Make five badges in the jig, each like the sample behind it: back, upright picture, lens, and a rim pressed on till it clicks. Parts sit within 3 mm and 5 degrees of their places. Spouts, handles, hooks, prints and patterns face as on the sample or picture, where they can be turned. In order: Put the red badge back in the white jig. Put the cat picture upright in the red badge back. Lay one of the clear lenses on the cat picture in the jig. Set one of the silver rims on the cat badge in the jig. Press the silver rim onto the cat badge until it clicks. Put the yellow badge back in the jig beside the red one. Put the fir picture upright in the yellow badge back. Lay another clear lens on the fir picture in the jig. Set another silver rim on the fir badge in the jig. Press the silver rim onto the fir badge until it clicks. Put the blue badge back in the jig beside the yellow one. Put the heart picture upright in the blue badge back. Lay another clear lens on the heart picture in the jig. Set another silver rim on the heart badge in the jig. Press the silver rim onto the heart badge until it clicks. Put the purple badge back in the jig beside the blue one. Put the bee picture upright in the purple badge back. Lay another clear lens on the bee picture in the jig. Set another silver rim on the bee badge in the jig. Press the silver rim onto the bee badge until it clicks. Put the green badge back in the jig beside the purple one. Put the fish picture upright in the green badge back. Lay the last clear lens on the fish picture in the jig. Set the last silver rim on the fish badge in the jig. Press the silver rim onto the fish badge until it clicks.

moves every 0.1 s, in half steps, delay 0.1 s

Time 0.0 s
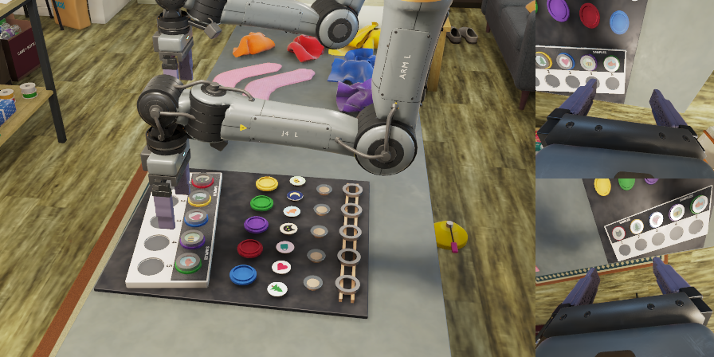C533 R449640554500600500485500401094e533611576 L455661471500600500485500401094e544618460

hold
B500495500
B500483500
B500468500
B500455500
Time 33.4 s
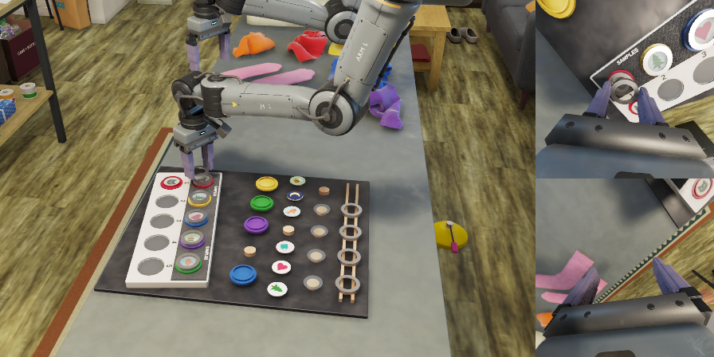C533 R460655621500600500431500428094e545627627 L452696557501600500428500430047e529627511

L440516504
L463522502
L485520501
L496512499
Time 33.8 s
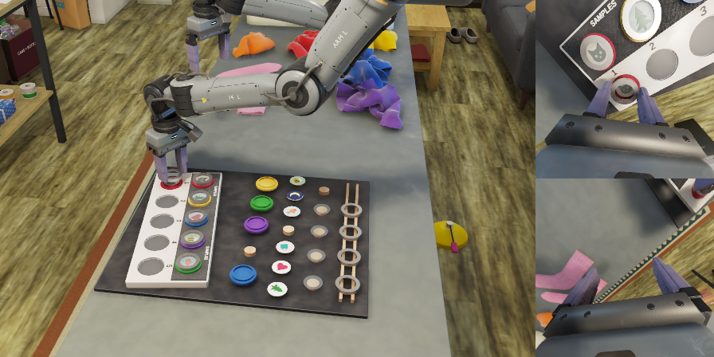C533 R459655621500600500431500428094e545627627 L438700558500600500428500430047e515620517

hold
L500502500
hold
hold
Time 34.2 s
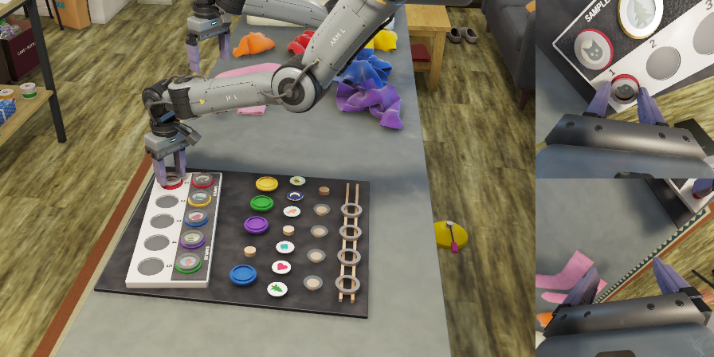C533 R460655621500600500431500428094e545627627 L438702558500600500428500430047e514619517

L500504500
L500508500
L502512499
L504514499
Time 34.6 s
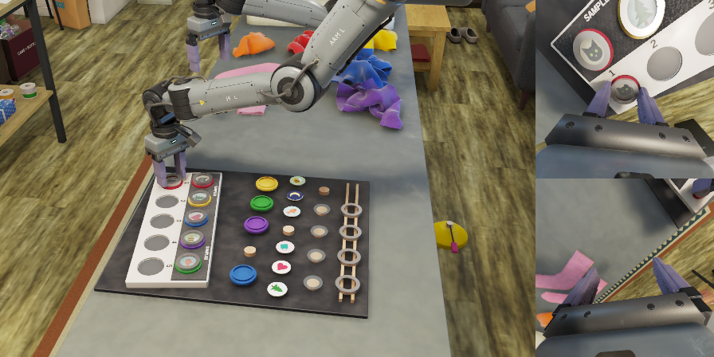C533 R460655621500600500431500428094e545627627 L438703558500600500429500430047e513619517

L505516496
L509524495
L511524494
hold
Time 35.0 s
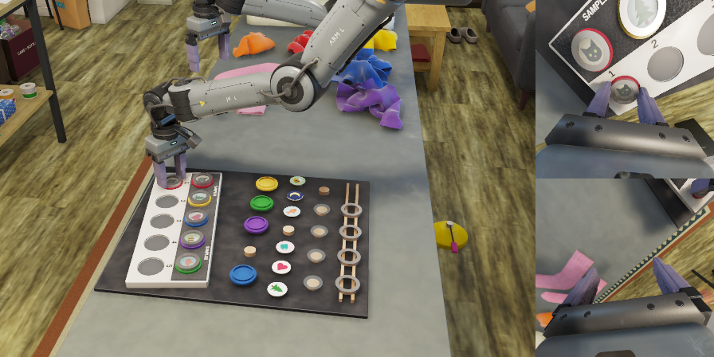C533 R459654621500600500431500428094e545627627 L438704558500600500428500430047e514619517

hold
L513526494
L514530493
hold
hold
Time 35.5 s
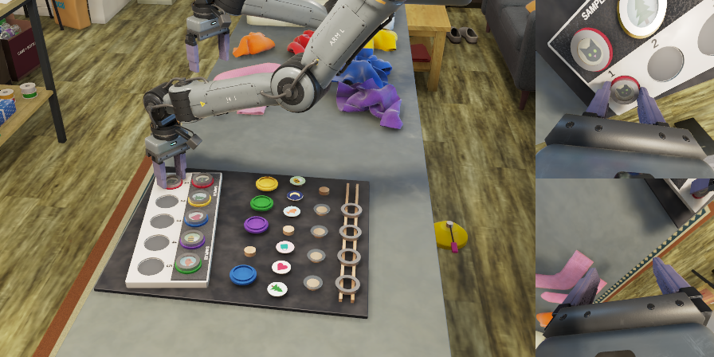C533 R459655621500600500431500428094e545627627 L438704558499600500428500430047e514619517

hold
L507514495
L502502499499500498510
L500500500499500498507
hold
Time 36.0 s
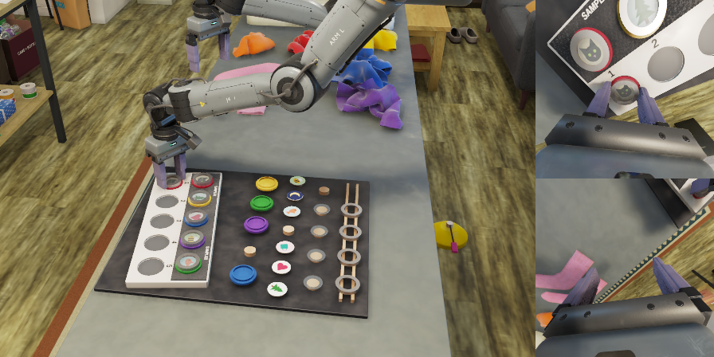C533 R460655621500600500431500428094e545628627 L438704558499600500428500430047e513619517

hold
L500498500
L500488500
L500482500
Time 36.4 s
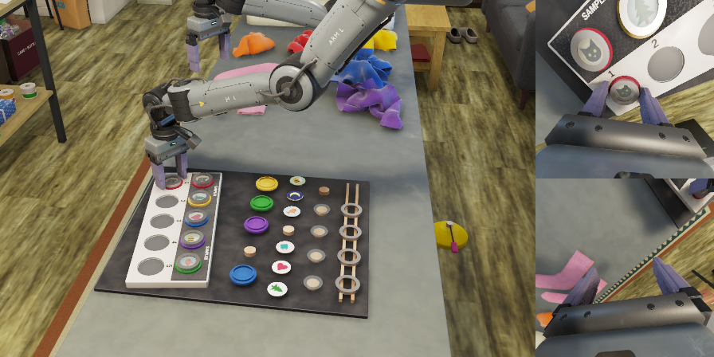C533 R460654621500600500431500428094e545627627 L438704558500600500428500430054e513619517

L500488500
hold
hold
L500500500500500500481
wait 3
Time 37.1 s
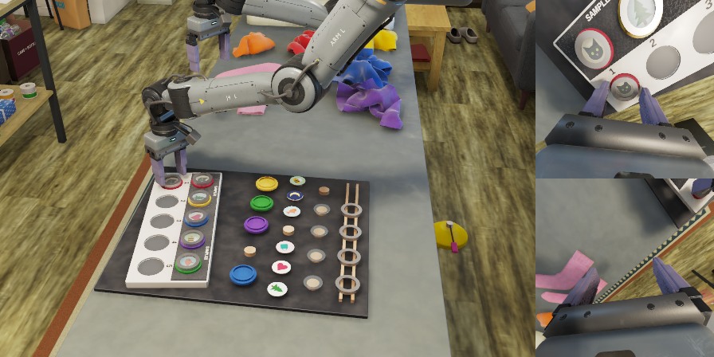C533 R460655621500600500431500428094e545627627 L438701558500600500428500430054e514619517

hold
hold
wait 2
L500502500
L500506500
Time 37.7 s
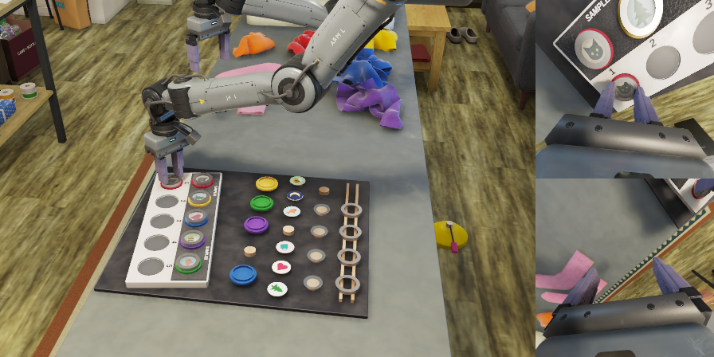C533 R460655621500600500431500428094e545627627 L438701558500600500428500430035e514619517

L502510499
L506514498
L509518497
L513526494
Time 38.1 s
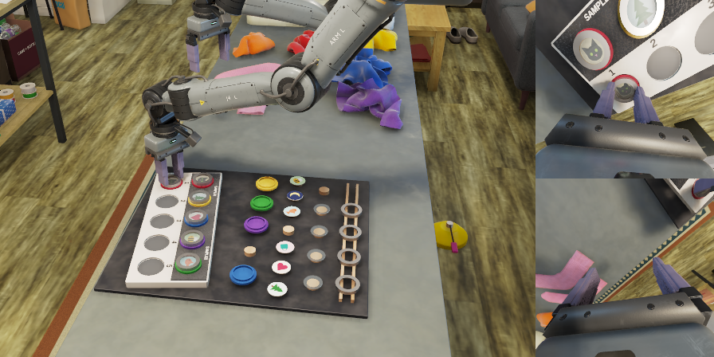C533 R459654621500600500431500428094e545627627 L438702558500600500428500430035e514619517

L514528493
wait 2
L516532492
L518534492
L518536492
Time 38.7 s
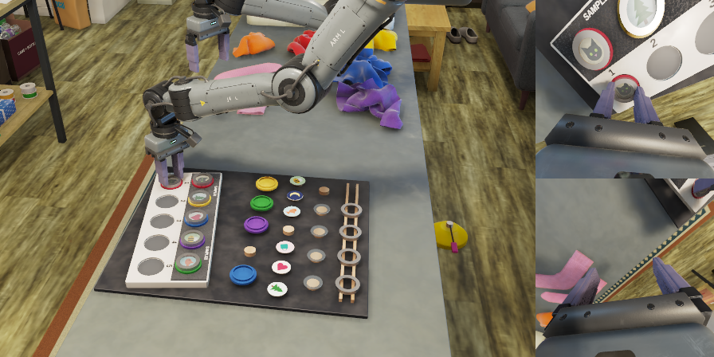C533 R459655621500600500431500428094e545627627 L438703558499600501428500430035e514620517

hold
hold
L509516497
L502498499
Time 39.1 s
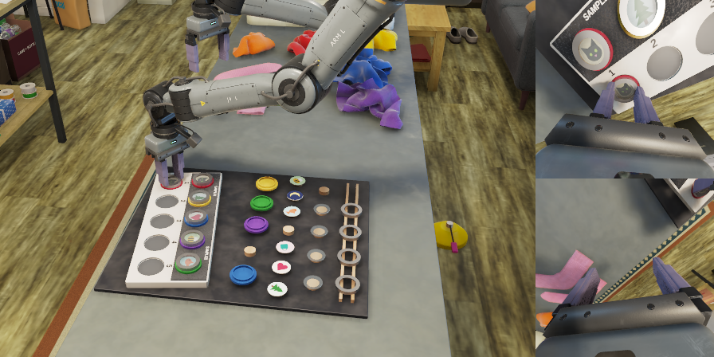C533 R459655621500600500431500428094e545627627 L438703558499600501428500430035e515620517

L503486501
L507476502500500500516
L532474500
L563478497
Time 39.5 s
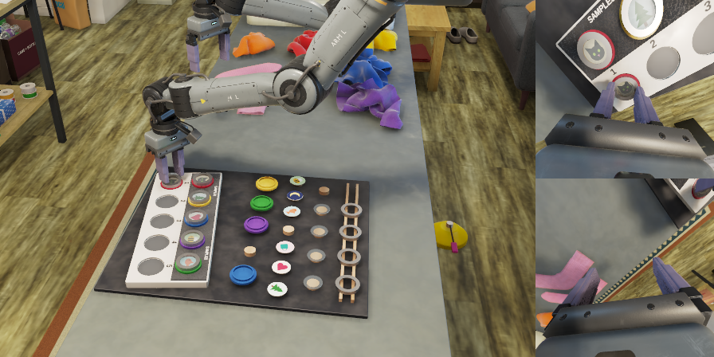C533 R459654621500600500431500428094e545628627 L438700558500600500428500430035e515621516

L590486498
L603492498
L611496497
L613500497
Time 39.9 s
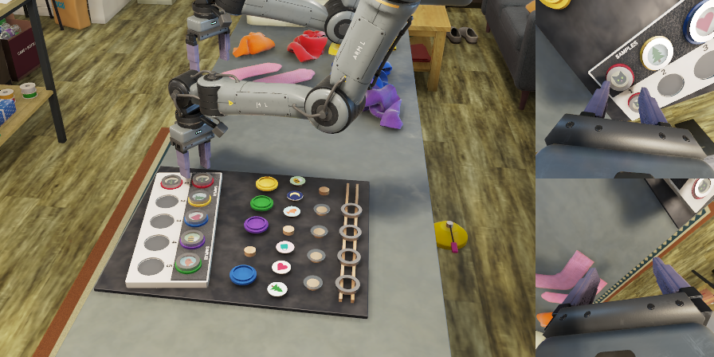C533 R460654621500600500431500428094e545627627 L456696558500600500429500430051e532629510

L611502497
L609504496
L602508496
L592512498
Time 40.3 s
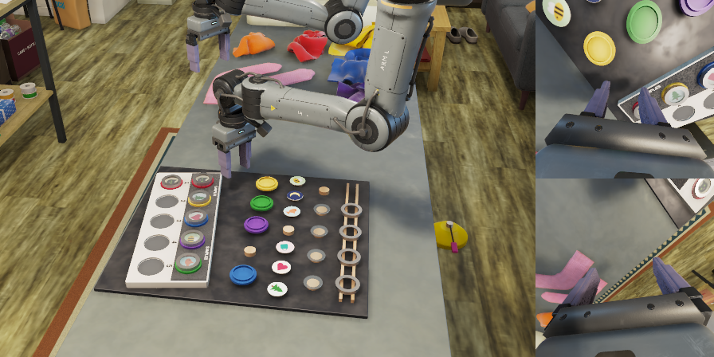C533 R460655621500600500431500428094e545627627 L477696557500600500428500430051e551633500

L568516500
L542520500
L519520500
L506514500
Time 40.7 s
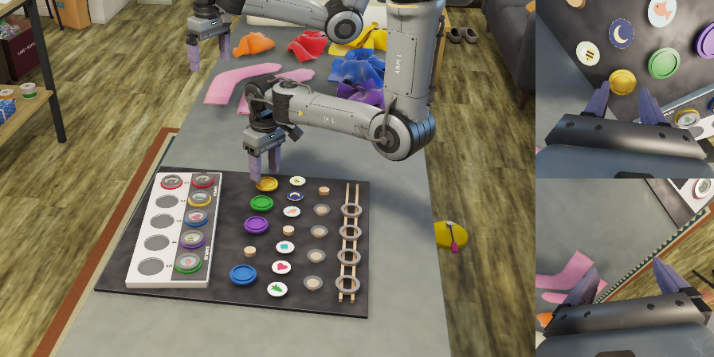C533 R460655621500600500431500428094e545627627 L496699556500600500429500430051e559632493

hold
L498502501
hold
hold
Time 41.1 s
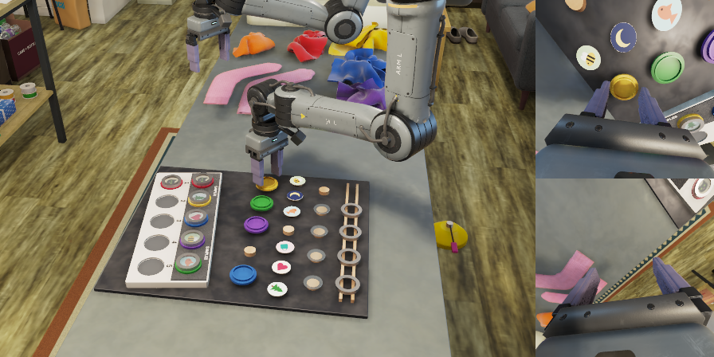C533 R460655621500600500431500428094e545627627 L497701556500600500428500430051e560632493

L499512503
L499522503
L501518502
L500510500
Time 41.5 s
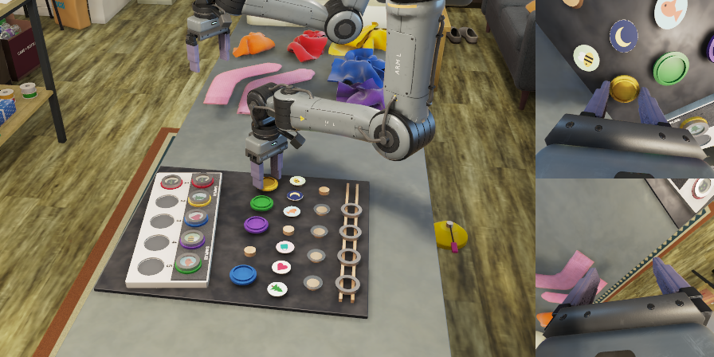C533 R460655621500600500431500428094e545627627 L496704557500600500428500430051e559632493

hold
L500502500
L500502500500500500489
hold
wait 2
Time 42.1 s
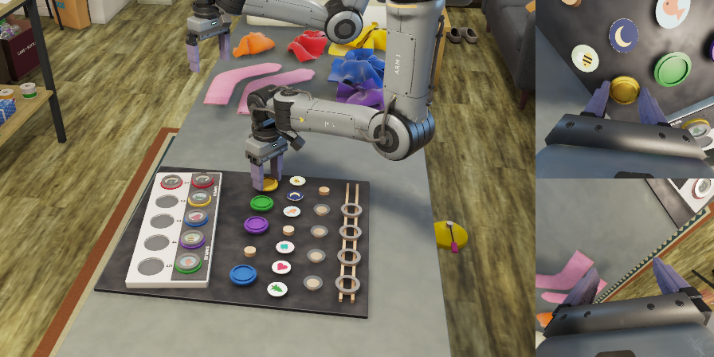C533 R460655621500600500431500428094e545627627 L496705557500600500428500430051e559632493

hold
L500502500500500500495
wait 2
L500490500
L496478499
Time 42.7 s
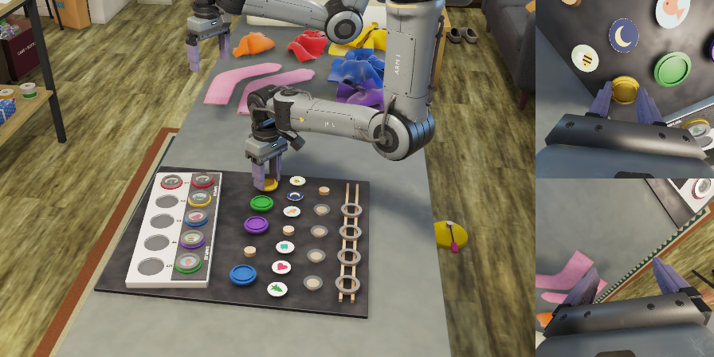C533 R460655621500600500431500428094e545627627 L496705557500600500429500430043e559632493

L478468493
L455464486
L430470480
L412480473
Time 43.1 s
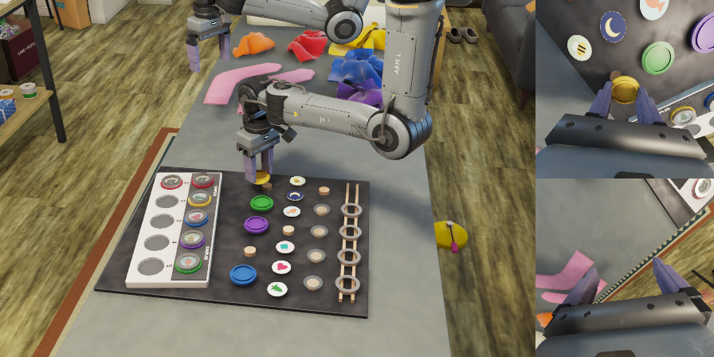C533 R460655621500600500431500428094e545627627 L490698555500600500428500430043e558633494

L405490471
L405496470
L403498470
L404500472
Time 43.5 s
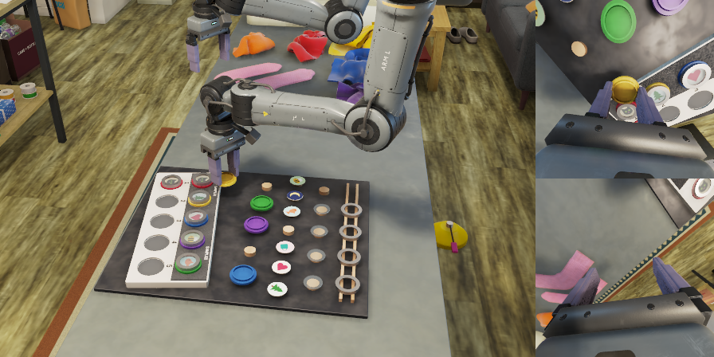C533 R460655621500600500431500428094e545627627 L469696548500600500429500430043e548632502

L405502471
L405504471
L410508474
L422514476
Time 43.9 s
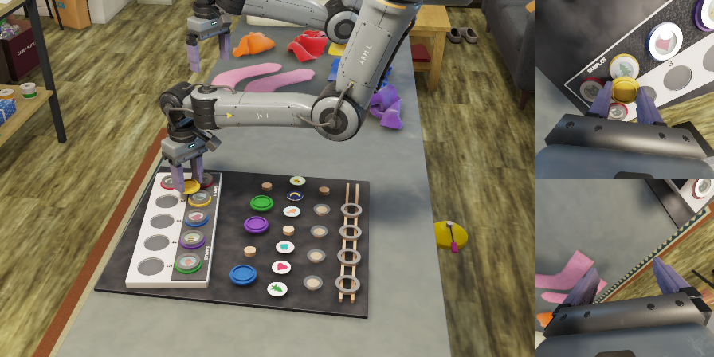C533 R460655621500600500431500428094e545627627 L448697542500600500428500430043e532629506

L447522480
L468526488
L488522496
L496512499
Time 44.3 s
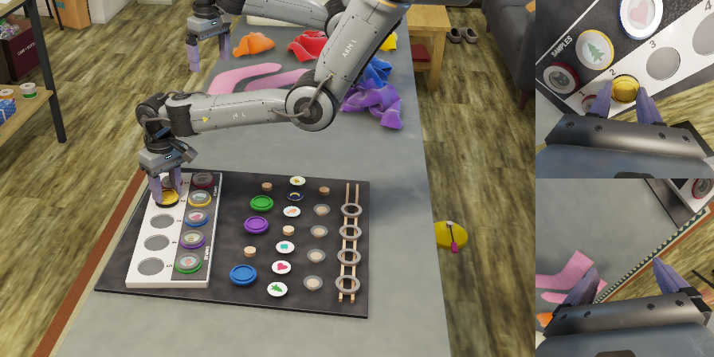C533 R460655621500600500431500428094e545627627 L438701539500600500428500430043e520624508

hold
hold
hold
L502506499
L502512499
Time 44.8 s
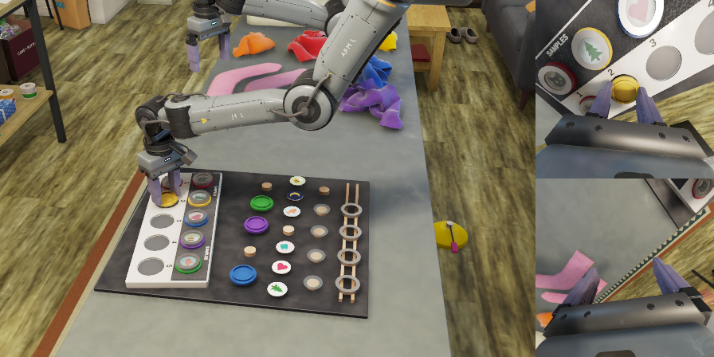C533 R460655621500600500431500428094e545627627 L437703539500600500428500430043e519624508

L500510500
L498504501
hold
hold
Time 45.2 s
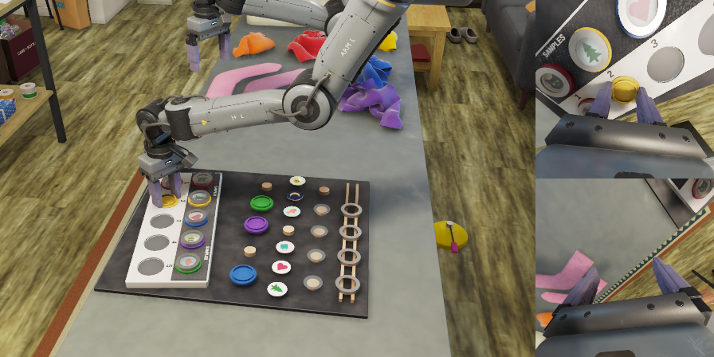C533 R460655621500600500431500428094e545627627 L437705539500600500428500430043e518624508

hold
hold
L500502500500500500510
L500502500500500500509
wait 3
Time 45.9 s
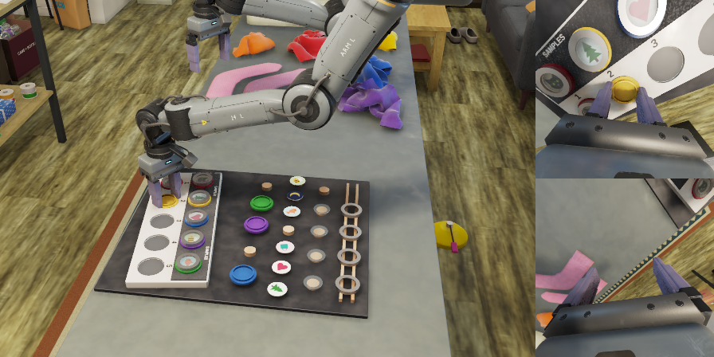C533 R460655621500600500431500428094e545627627 L437704539500600500428500430049e518624508

hold
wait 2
L502490499
L505478496500498500497
L517468481
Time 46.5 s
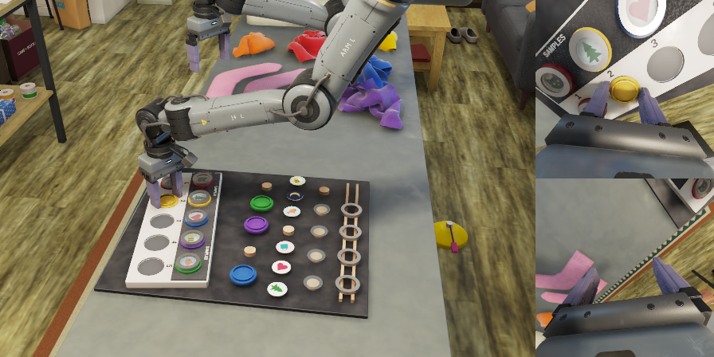C533 R460655621500600500431500428094e545627627 L437704539500600500428500430052e519624508

L534466463
L550474442500498500500
L560484430
L567494424499498498500
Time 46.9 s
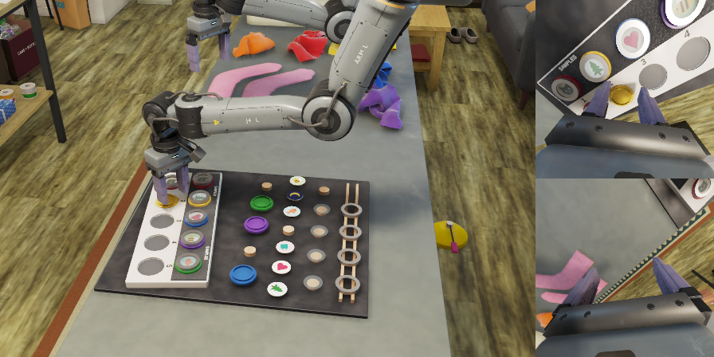C533 R460655621500600500431500428094e545627627 L444697531499600500430500429049e529628503

L569498423499498498500
L569500423500498500500
L569502423500498500500
L569502423
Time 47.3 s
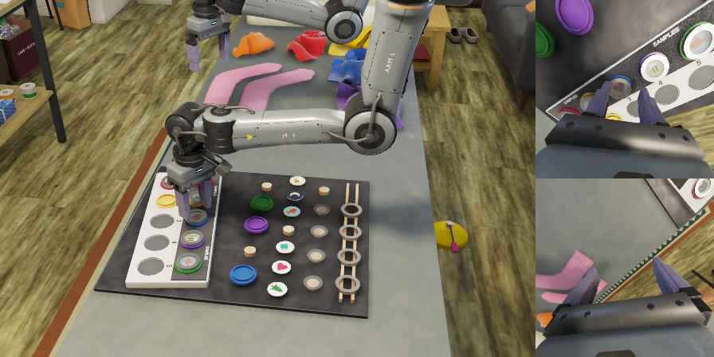C533 R460655621500600500431500428094e545627627 L459696514500600500431500428049e547632498

L567500424499496498500
L567500424
L567500426500498500500
L567502426
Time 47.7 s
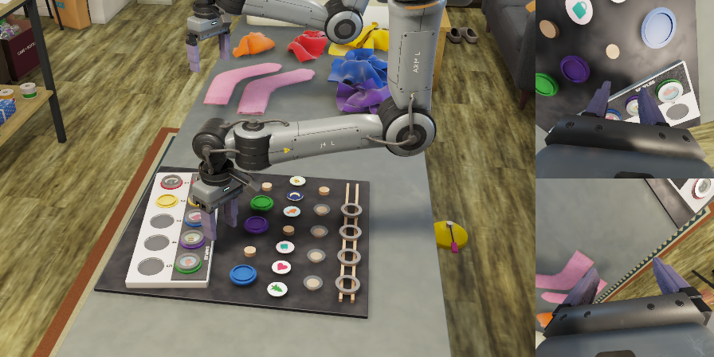C533 R460655621500600500431500428094e545627627 L474696497500600500432500427049e563632498

L567502424498498501500
L565502425
L567504424499498498500
L562512430499496498500
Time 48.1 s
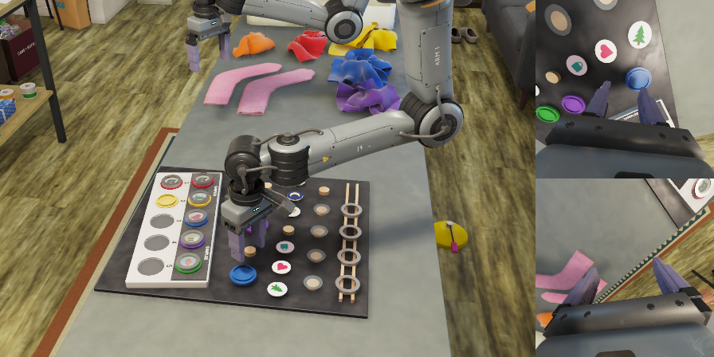C533 R460655621500600500431500428094e545627627 L489696480499600500433500426049e575630503

L553520439
L536526458
L521528476
L507522489
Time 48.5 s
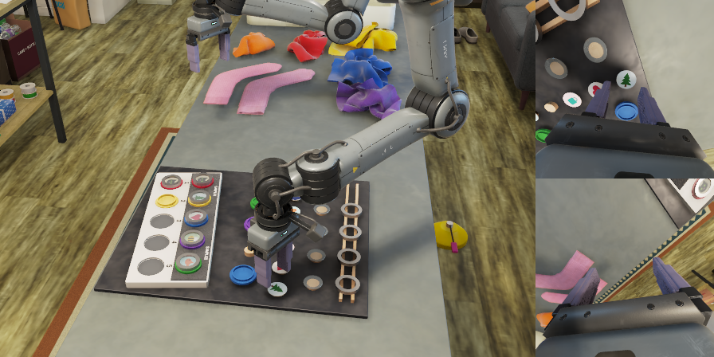C533 R460655621500600500431500428094e545627627 L500700467500600500434500425049e578629507

L501514497500498500500
L500506500
L500500500500500500500
L500500500
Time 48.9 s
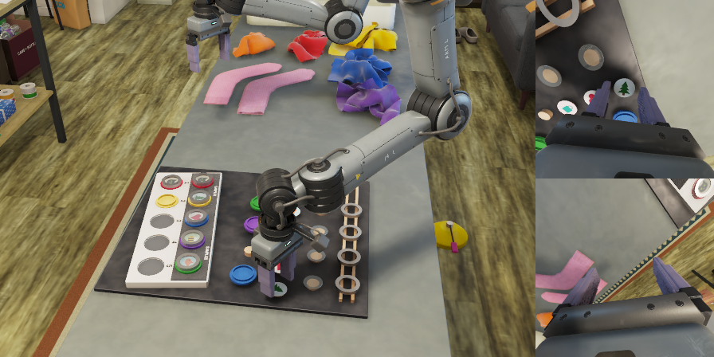C533 R460655621500600500431500428094e545627627 L501704466500600500435500424049e578629505

hold
hold
L500510500500496500500
L500518500500494500500
L500516500500494500500
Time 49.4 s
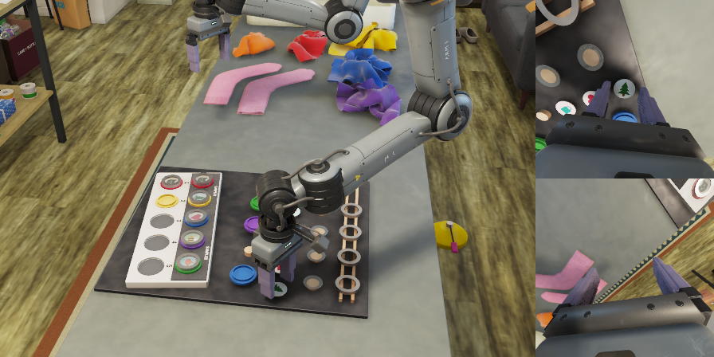C533 R460655621500600500431500428094e545627627 L501705466500600500436500423049e579629505

L500508500500496500500
L500502500500498500500
hold
L500500500500500500489
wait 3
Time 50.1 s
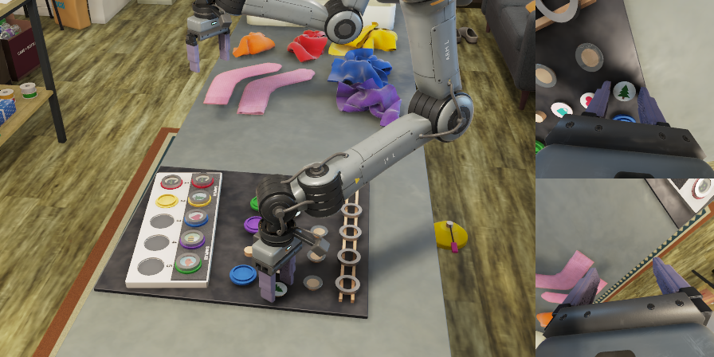C533 R460655621500600500431500428094e545627627 L501707466500600500438500422049e579629504

hold
hold
hold
hold
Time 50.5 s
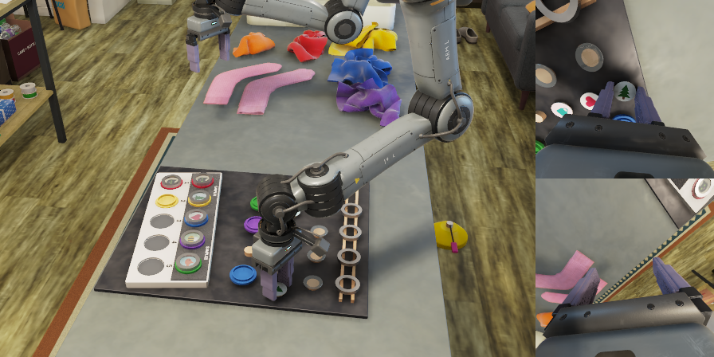C533 R460655621500600500431500428094e545627627 L501707466500600500438500422038e579629504

L500488500500498500500
L497476503500496500500
L487464517500490500500
L471458533500484500500
